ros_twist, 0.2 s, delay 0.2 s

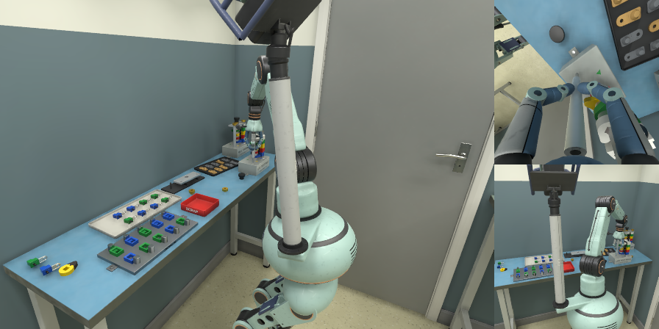R 311 -384 145, 0 2 -100, 39 -92 -2, 10, tips 0 -12 145, 11 4 145, -14 7 146. Base. Camera -291 897 597, 41 -84 -36, -89 -45 3

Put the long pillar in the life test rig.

twist: {linear: {x: -0.003, y: -0.003, z: -0.004}, angular: {x: 0.00, y: 0.00, z: 0.00}}
gripper: {position: 0.000}
thumb: {thumb_x: 0.000, thumb_y: 0.000, thumb_z: 0.000}
index: {index_x: 0.000, index_y: 0.000, index_z: 0.000}
middle: {middle_x: 0.000, middle_y: 0.000, middle_z: 0.000}
cmd_vel: {linear: {x: 0.000, y: 0.000}, angular: {z: 0.00}}
